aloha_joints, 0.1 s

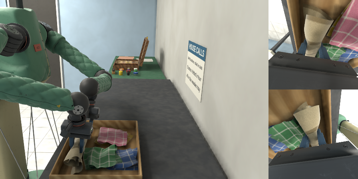R joints 53 95 -76 116 94 -70 -69, 498 -610 920, -9 18 -98, -99 4 10, 25. L joints 58 -14 -81 86 61 -87 2, 498 -476 920, -10 -27 -96, 99 -4 -10, 37. Torso joints 756. Base. Camera 720 -1458 1431, 0 96 -29, 100 1 2
[1.008, -0.237, -1.412, 1.505, 1.070, -1.512, 0.039, 0.34, 0.933, 1.655, -1.326, 2.022, 1.642, -1.214, -1.201, 0.23, 0.756, 0.000, 0.000, 0.000]

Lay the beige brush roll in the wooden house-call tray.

[0.999, -0.234, -1.414, 1.493, 1.072, -1.498, 0.017, 0.31, 0.926, 1.646, -1.330, 2.014, 1.637, -1.203, -1.193, 0.22, 0.756, 0.000, 0.000, 0.000]
